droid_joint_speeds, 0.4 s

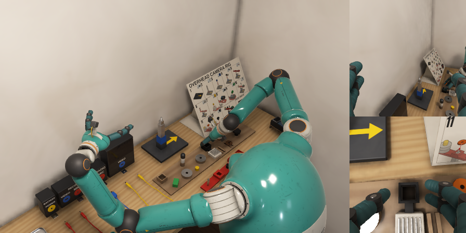R joints 97 69 -100 135 -134 69 12, 442 -193 63, 54 -3 -84, -4 -100 1, 51, tips 0 -35 145, 12 33 147, -12 33 147. L joints 56 50 39 93 103 -97 62, 465 343 472, 50 -87 -7, -87 -49 -12, 126, tips 0 75 145, 12 -74 147, -12 -74 147. Torso joints 475. Base. Camera -394 899 1297, 55 -56 -62, -70 -71 2

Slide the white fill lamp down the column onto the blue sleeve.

[-0.13, -0.10, -0.10, -0.07, -0.24, -0.03, 0.13, 0.62, 0.000, 0.004, 0.000, 0.000, -0.006, 0.000, 0.000, -0.005, 0.000, 0.01, 0.01, 0.00, 0.00, 0.00, 0.00, 0.00, 0.00, 0.000, 0.000, 0.000, 0.000, 0.000, 0.000, 0.000, 0.000, 0.000, -0.002, 0.000, 0.000, 0.000]
